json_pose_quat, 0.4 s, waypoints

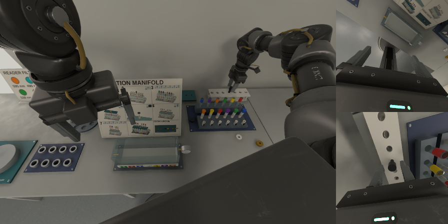R 550 -616 92, 0 0 -100, -94 33 0, 45. L 313 50 381, 0 0 -100, 0 -100 0, 110. Base. Head -21 52. Camera 120 -27 628, 57 -22 -79, -36 -93 0
{"right": {"position": [0.550, -0.616, 0.092], "rotation": [0.000, 0.577, -0.816, 0.000], "gripper": 0.045}, "left": {"position": [0.313, 0.050, 0.381], "rotation": [0.000, 1.000, 0.000, 0.000], "gripper": 0.110}, "base": [0.000, 0.000, 0.000], "head": [-0.370, 0.907]}

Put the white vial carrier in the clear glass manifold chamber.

{"right": {"position": [0.550, -0.617, 0.070], "rotation": [-0.001, 0.577, -0.817, 0.001]}, "head": [-0.369, 0.906]}
